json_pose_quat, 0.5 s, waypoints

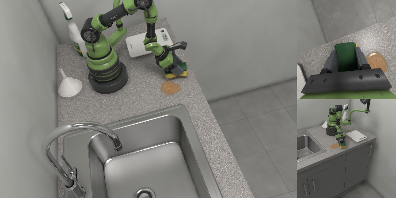R 279 159 956, 44 34 -83, 57 -82 -3, 47. Camera 791 -640 1828, -45 50 -74, 83 53 -15
{"arm": {"position": [0.279, 0.159, 0.956], "rotation": [0.102, -0.915, -0.279, -0.273], "gripper": 0.047}}

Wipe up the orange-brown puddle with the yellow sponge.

{"arm": {"position": [0.281, 0.139, 0.938], "rotation": [0.094, -0.922, -0.253, -0.276], "gripper": 0.045}}
